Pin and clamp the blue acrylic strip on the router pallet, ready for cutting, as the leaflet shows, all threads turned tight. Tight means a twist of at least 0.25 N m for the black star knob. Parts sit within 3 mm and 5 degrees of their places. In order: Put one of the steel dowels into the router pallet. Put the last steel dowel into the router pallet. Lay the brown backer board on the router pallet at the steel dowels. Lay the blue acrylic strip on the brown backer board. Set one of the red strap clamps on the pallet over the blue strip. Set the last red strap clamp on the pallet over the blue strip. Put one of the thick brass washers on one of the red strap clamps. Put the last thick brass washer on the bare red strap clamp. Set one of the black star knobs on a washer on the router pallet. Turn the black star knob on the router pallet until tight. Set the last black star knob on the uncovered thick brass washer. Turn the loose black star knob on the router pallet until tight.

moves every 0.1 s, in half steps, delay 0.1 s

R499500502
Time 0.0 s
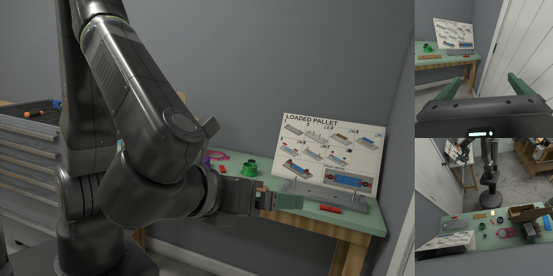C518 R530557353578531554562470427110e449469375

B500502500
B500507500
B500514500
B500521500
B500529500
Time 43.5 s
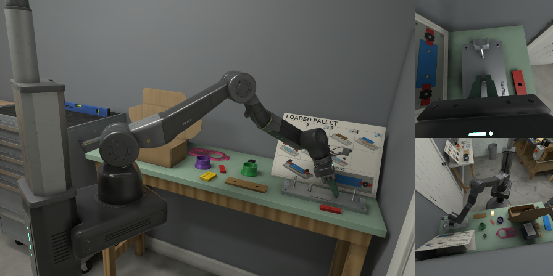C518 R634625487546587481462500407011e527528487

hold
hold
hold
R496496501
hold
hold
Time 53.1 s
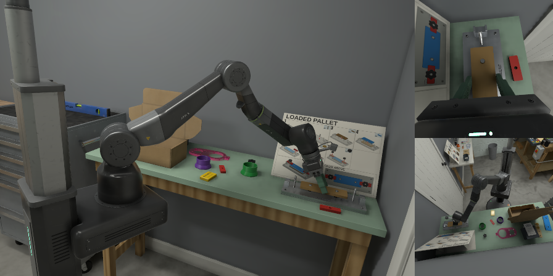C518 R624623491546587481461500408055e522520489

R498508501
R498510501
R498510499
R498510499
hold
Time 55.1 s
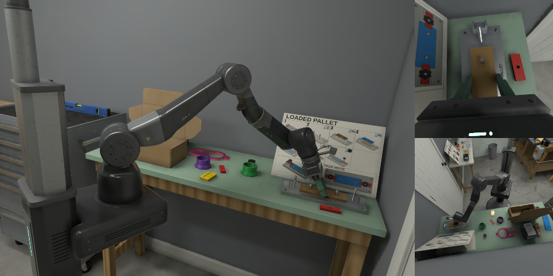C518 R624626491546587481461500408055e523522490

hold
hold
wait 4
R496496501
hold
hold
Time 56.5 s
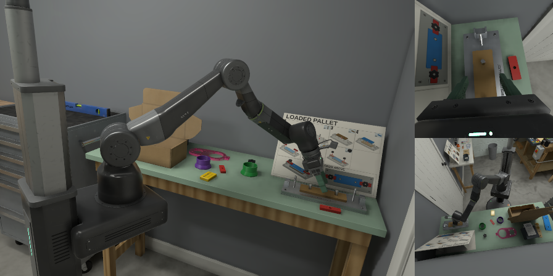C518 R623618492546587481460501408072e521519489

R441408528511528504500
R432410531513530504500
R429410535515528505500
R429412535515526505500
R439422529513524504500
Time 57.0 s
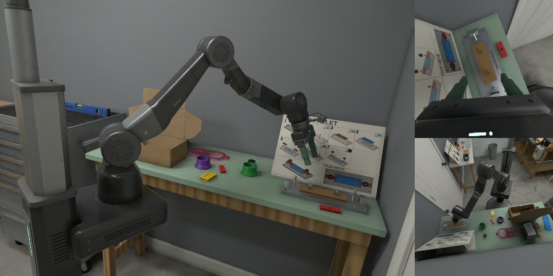C518 R607594500538591482438510422077e506502490

R451440525509520505500
R471466514505510504500
R488488505
hold
hold
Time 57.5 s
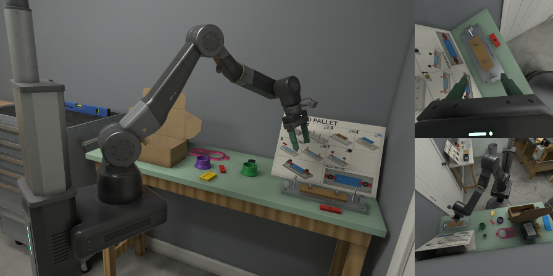C518 R599583504534592483430513430077e497494489

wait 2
B499503503
B497512512
B495525526
B492538539
B488548550
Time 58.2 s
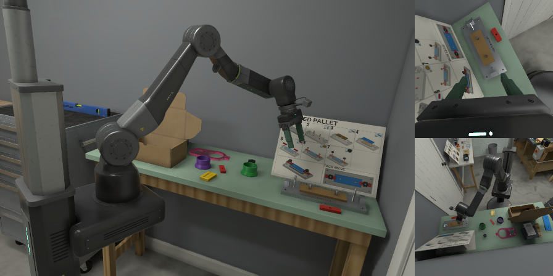C518 R593584513534593485433513427077e491494495

B486555557
B484559562
B484561564
B484559563
B486555558
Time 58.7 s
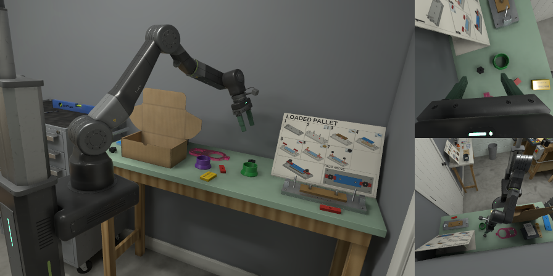C518 R542583567537592493452513413077e444494528

B488547550
B491538539
B494526527
B497513514
hold
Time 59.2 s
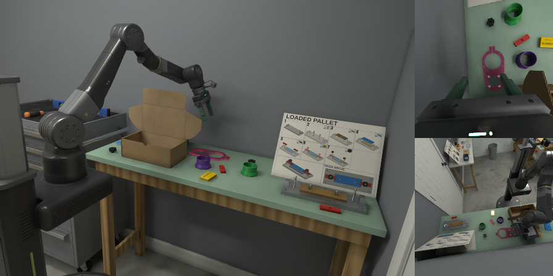C518 R504583595538592498465513407077e418494539

hold
hold
hold
R459500512501514504500
R422504528501526509500
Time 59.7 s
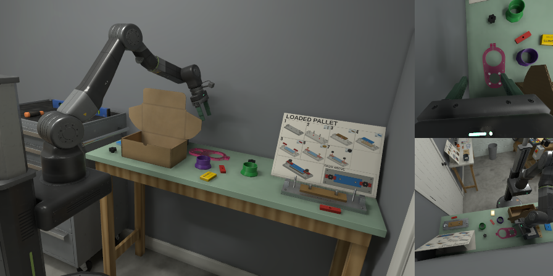C518 R504584595538593498464513408077e417494540

R396506539499534510500
R388506539496538511500
R385508540497538510500
R385510540496538507500
R386512538495538503500
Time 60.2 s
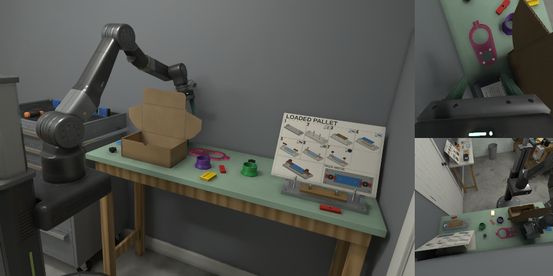C518 R479585605528595488438508422077e409494546

R386516536494536500500
R387520534491534495500
R390526531491532489500
R391530527492534485500
R392536523495538484500
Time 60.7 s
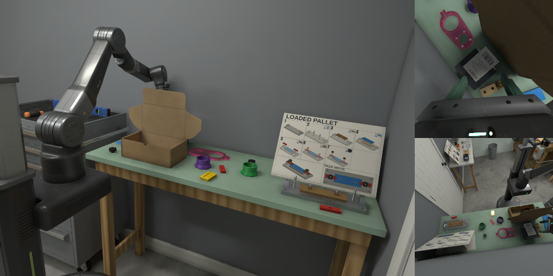C518 R446592615525592471415508448077e393499558

R392538519501548484500
R389544514506562487500
R394548505510576495500
R399552500511584504500
R412556494508586515500
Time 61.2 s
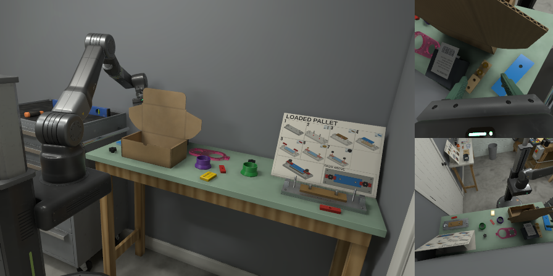C518 R419602620519591462402518494077e384504565

R427560492504582522500
R450556493501568525500
R468546494499552525500
R486532498499530518500
R496522499
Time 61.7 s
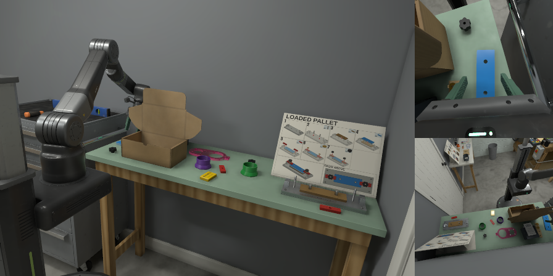C518 R401617619479591464418503557077e387510569

R501512498
hold
hold
hold
hold
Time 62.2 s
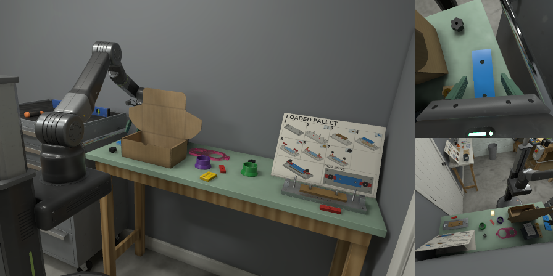C518 R401620619473590465420500560077e389512570

hold
R501498496
R503498497
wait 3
R500526494
R500550492
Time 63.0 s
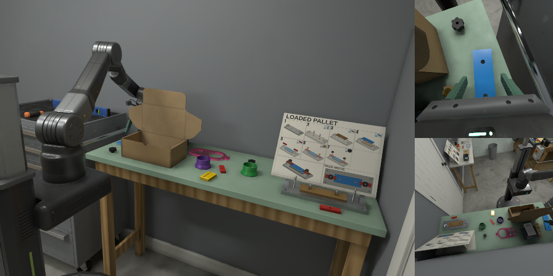C518 R402621619474590465420500560077e389512570

R500550494
R499530496
R499514498
R501502498
hold
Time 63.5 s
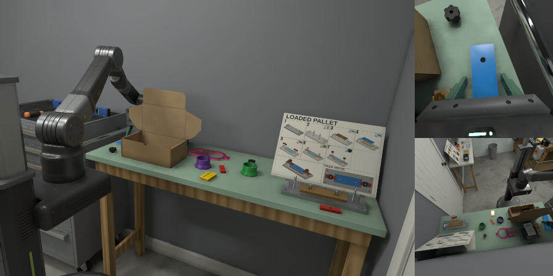C518 R401630618473590465420500560077e390516573

R501498498501500498472
hold
hold
hold
hold
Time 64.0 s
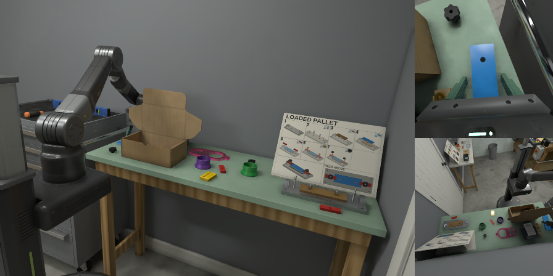C518 R401630618474590465420501560071e390516573

hold
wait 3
R501498498502500501490
hold
hold
R501498498500500500500
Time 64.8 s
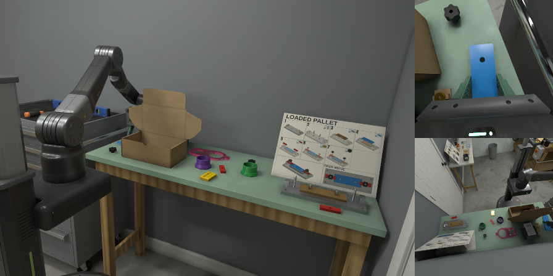C518 R401630618474590465420500560056e390516573

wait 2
R496464499503494497500
R492428500506482494500
R479406500519458487500
R468404501528434484500
R455408497531420487500
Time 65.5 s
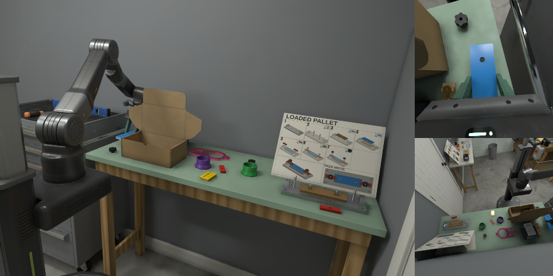C518 R400618618484593468412501547056e385507567

R448420486530414492500
R445434462522412496500
R447446435514412496500
R468458408502414492500
R498466393493416488500
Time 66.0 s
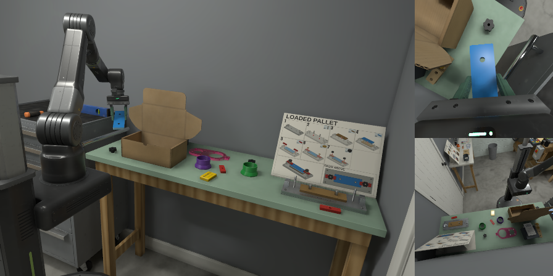C518 R385597609510599491407506463056e369482538

R535474392486422483500
R565480399483430482500
R588486412484442483500
R601492424488452486500
R607496432491462489500
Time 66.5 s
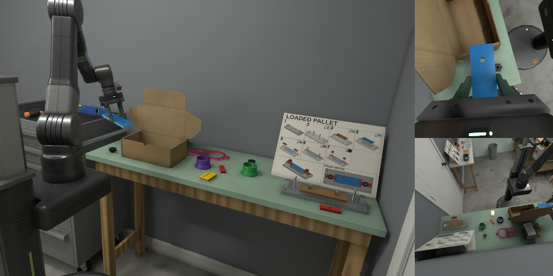C518 R396592584529595492447509416056e371475521

R609498437492468491500
R611498440492470493500
R610498442494472494500
R610500442495476494500
R611500440495478494500
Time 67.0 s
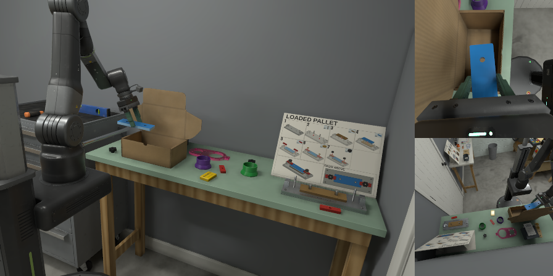C518 R425592567537593495477504403056e379472511

R611500440496476493500
R606498443496478493500
R591498450496482493500
R572498462496486493500
R542498478497492495500
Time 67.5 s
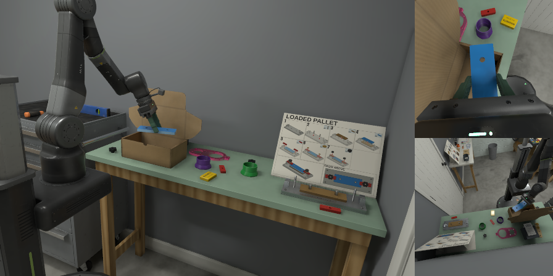C518 R452592552542591500499501400056e387471506

hold
R502498499
hold
hold
hold
R500500500
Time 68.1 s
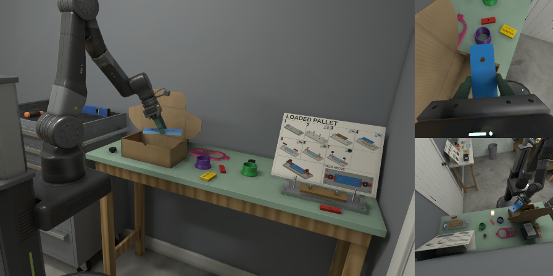C518 R458592549544590501503500400056e389471506

hold
hold
hold
B500497499
B502490494
B504480486
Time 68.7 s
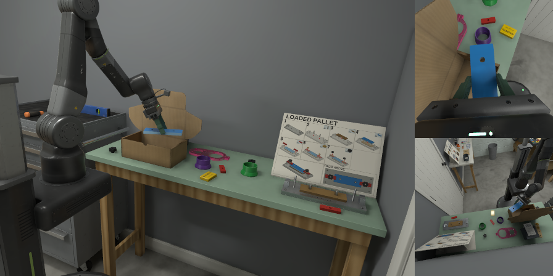C518 R458592549544590501503500400056e389472506

B506470478
B507460472
R502500499 B509452467
B510445462
B511439458
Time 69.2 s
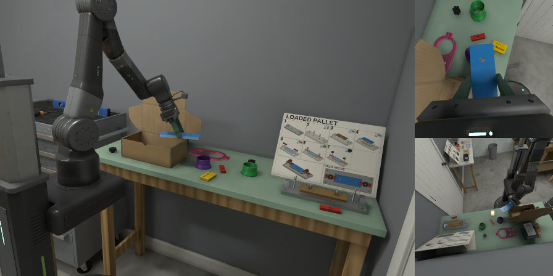C518 R482592538544590497494500400056e410472500

B511435455
B511434454
B511434453
B510435454
B510437457
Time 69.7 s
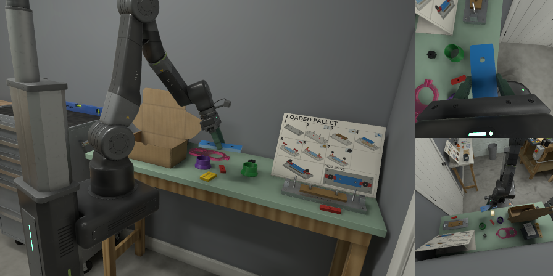C518 R525592509543590490478500403056e448472484

B510442461
B509450465
B508458470
B506467476
B504476483
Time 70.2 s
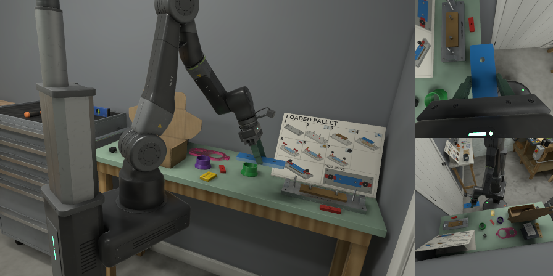C518 R558592479541590484464500407056e478472465

B503487491
hold
hold
hold
hold
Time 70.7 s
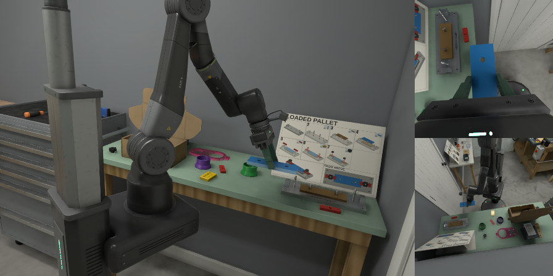C518 R564592472540590483461500408056e484472460

hold
hold
hold
R534506513500502500500
R573514527502504501500
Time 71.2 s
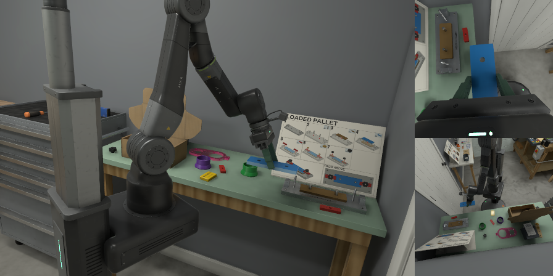C518 R565592472540590483461500408056e484472460

R598522534504506501500
R604522536504506499500
R608520537507506498500
R608520537507506496500
R608522535510508495500
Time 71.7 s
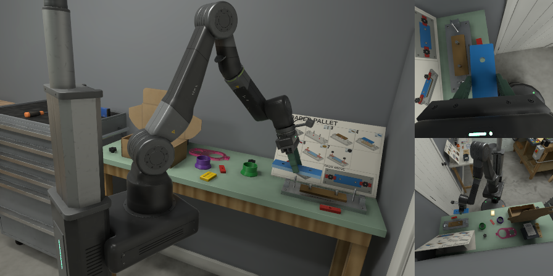C518 R592598481539591484456503410056e505480470

R607524533511508493500
R603532532506502495500
R594542529499496498500
R568552525489488501500
R540554521482482503500
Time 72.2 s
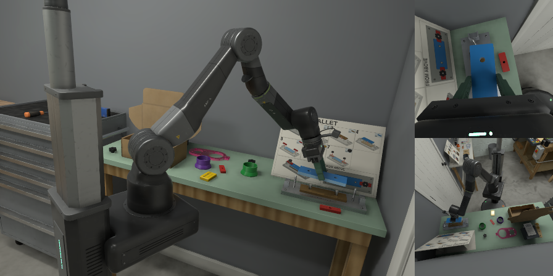C518 R621610490540590485456505410056e529498480

R515540513487486500500
R501524504
R496508499
hold
R498498499
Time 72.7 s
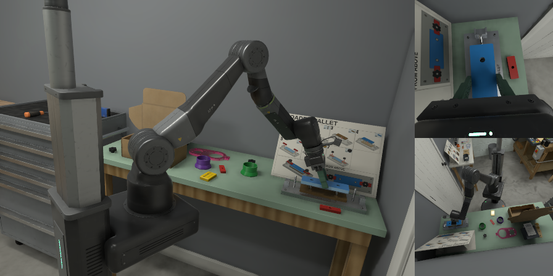C518 R623617492541590483461500408056e533503483

hold
hold
hold
R496496501
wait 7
R496500499499500502500
R496504499
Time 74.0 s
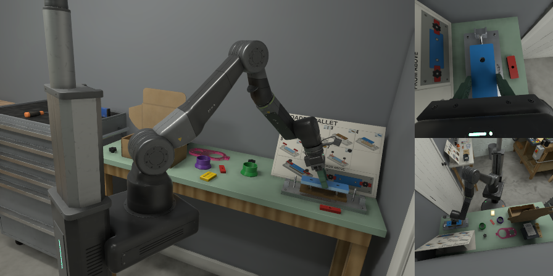C518 R623617492541590483461500408056e533503483

R498508499
R498508499
R498508499
R496508499
R496508499
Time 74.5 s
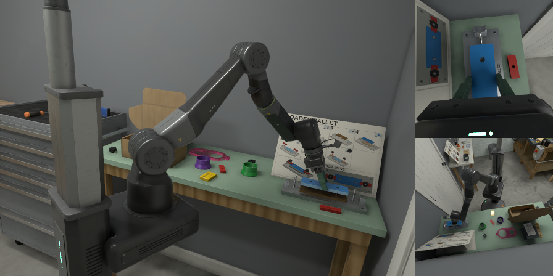C518 R623619492540590483461499408056e534505483

R498508501
R498508501
R498508501
R498506499
R498506499
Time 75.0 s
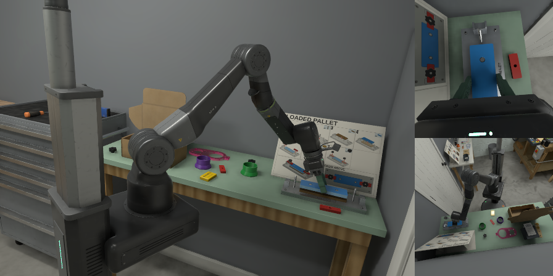C518 R623622492540590483461499408056e536506484

R498508499
R496506499
hold
R498500499500500500500
hold
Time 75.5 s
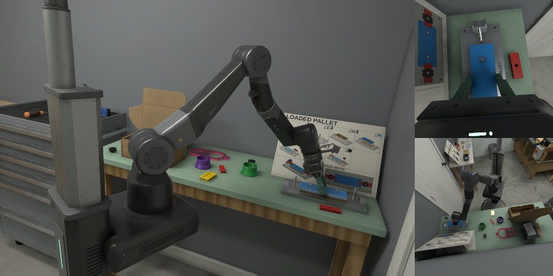C518 R623624492540590483461500408056e536507484

hold
R498502499500500500516
hold
hold
hold
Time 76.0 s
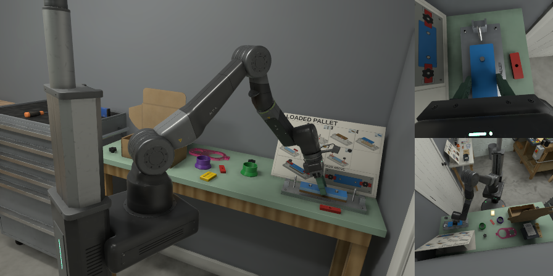C518 R623624492540590483461500408056e536507484

hold
hold
hold
hold
R498472501
R497446495501500498481
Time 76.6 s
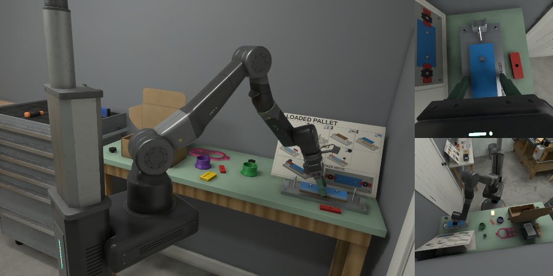C518 R623624491540590483461500408072e536507484

R495440469502500494500
R494454439505500491463
R494474417503500490500
R495494408500500492500
R496520424495492496500
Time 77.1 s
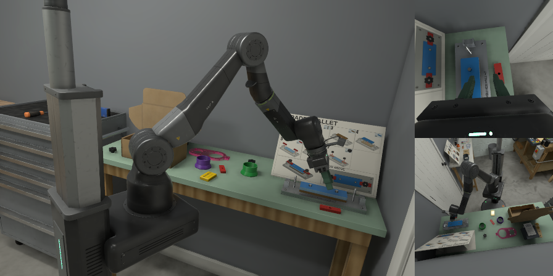C518 R622613478546588485462504408035e531498476

R495536448492488500500
R498536474491490501500
R497524491
R498510499
hold
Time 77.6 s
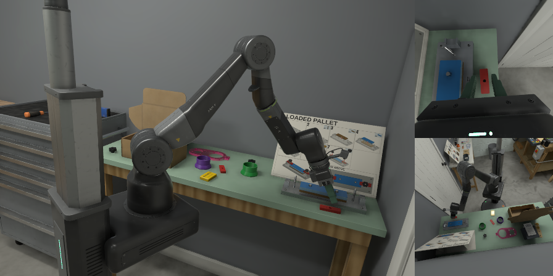C518 R622620468547587484468499405035e535500470

hold
hold
R496524501
R496548501
R498546501
R498528499502500499500
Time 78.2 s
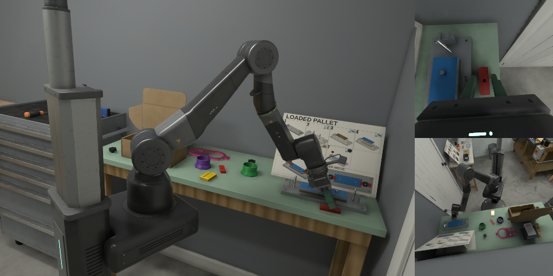C518 R622627468547587483468499405035e538503470

R496512499
hold
hold
R498498501500500500482
hold
hold
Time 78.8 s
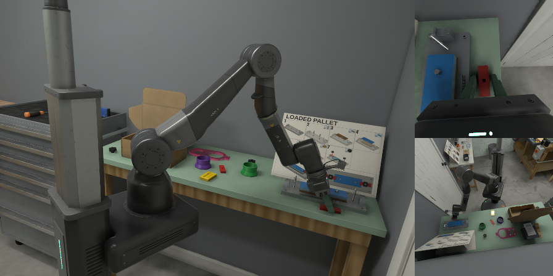C518 R622630468547587484468500405035e541506470

hold
hold
hold
hold
hold
R501464496498502499490
